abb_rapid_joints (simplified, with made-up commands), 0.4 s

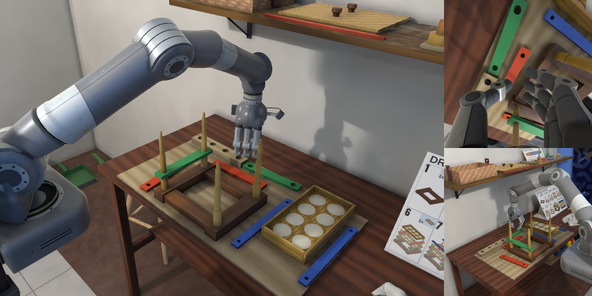R joints 32 53 37 73 -54 76 140, 719 -120 145, 0 0 -100, -89 -45 0, 23, tips 0 -24 176, 30 22 178, 0 22 178, -30 22 178. Torso joints 751. Camera -133 -742 786, 64 56 -52, 66 -75 2
MoveAbsJ [31.8,53.3,37.3,73.1,-53.9,75.9,140.4], v10, fine, tool0;
g_MoveTo 23.2;
Set_thumb [0.0,-24.4,175.8];
Set_index [30.3,22.1,178.0];
Set_middle [0.0,22.1,177.8];
Set_ring [-30.3,22.5,178.2];
Set_torso [751.1];

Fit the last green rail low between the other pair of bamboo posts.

MoveAbsJ [25.1,65.2,31.0,53.1,-53.3,80.2,149.0], v300, fine, tool0;
g_MoveTo 23.0;
Set_thumb [0.0,-24.4,176.1];
Set_index [30.3,22.4,178.0];
Set_middle [0.0,22.4,177.8];
Set_ring [-30.3,22.1,178.2];
